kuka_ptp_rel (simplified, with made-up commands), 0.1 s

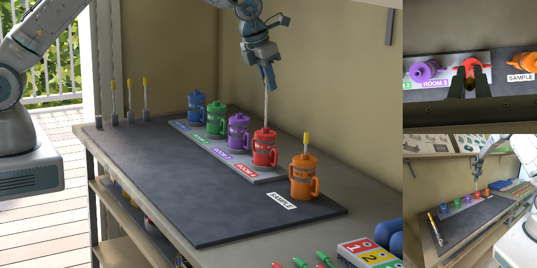R joints 17 37 2 77 5 47 -19, 710 -156 253, 34 0 -94, 2 -100 1, 12. Torso joints 539. Base. Camera -119 -1502 656, 40 86 -33, 91 -42 0

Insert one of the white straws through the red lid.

PTP_REL {A1 0.01, A2 0.33, A3 0.03, A4 0.56, A5 0.03, A6 -0.89, A7 -0.07}
GRIP(9.4)
